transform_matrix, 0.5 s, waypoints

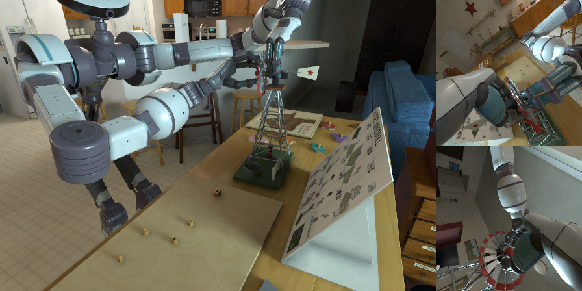R 660 250 329, 98 21 2, -15 63 76, 38, tips 21 29 153, 34 86 154, 9 88 155. L 724 261 339, 2 -6 -100, -21 98 -6, 21, tips 23 -36 153, 29 -77 154, 6 -78 155. Camera 1108 -537 491, -56 71 -44, 79 61 -2
right matrix: -0.148 -0.145 0.978 0.660 0.748 0.631 0.207 0.250 -0.647 0.762 0.015 0.329; gripper: 0.038; thumb: 0.021 0.029 0.153; index: 0.034 0.086 0.154; middle: 0.009 0.088 0.155
left matrix: -0.977 -0.213 0.019 0.724 -0.214 0.975 -0.057 0.261 -0.007 -0.060 -0.998 0.339; gripper: 0.021; thumb: 0.023 -0.036 0.153; index: 0.029 -0.077 0.154; middle: 0.006 -0.078 0.155

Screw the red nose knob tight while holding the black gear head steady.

right matrix: 0.016 -0.219 0.976 0.658 -0.079 0.972 0.219 0.250 -0.997 -0.081 -0.002 0.329; gripper: 0.036; middle: 0.009 0.087 0.155
left matrix: -0.977 -0.214 0.021 0.724 -0.214 0.975 -0.064 0.261 -0.006 -0.067 -0.998 0.339; gripper: 0.006; thumb: 0.025 -0.053 0.148; index: 0.029 -0.066 0.151; middle: 0.006 -0.072 0.152
